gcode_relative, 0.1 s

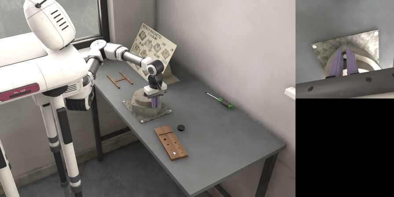R 619 -71 73, 1 0 -100, -100 1 -1, 9. Base. Camera -118 -1211 1065, 42 70 -57, 85 -52 0

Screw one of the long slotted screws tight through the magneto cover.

G91 G1 X0.7 Y-0.2 Z0.6 A0.2 B0.3 C-1.0 S0.3
